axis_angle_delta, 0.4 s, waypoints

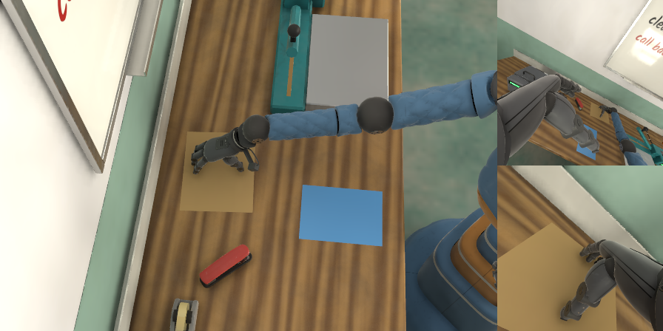R 605 -680 14, 1 -2 -100, 75 -66 2, 96, tips 17 -16 120, 29 110 121, 6 109 123, -18 110 119. L 456 18 568, -25 -83 -49, -97 24 9, 96, tips 17 13 122, 29 -106 124, 6 -107 125, -18 -107 121. Camera 1002 -20 1515, -28 -36 -89, -78 63 -2

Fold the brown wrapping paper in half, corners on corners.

right position: 0.6 -0.6 -0.1; rotation: 0.78 0.38 0.50 0.3; thumb: 0.0 -0.1 0.0; index: 0.0 0.0 0.0; middle: 0.0 0.1 -0.1; ring: 0.0 0.0 0.0
left position: 0.0 0.0 0.0
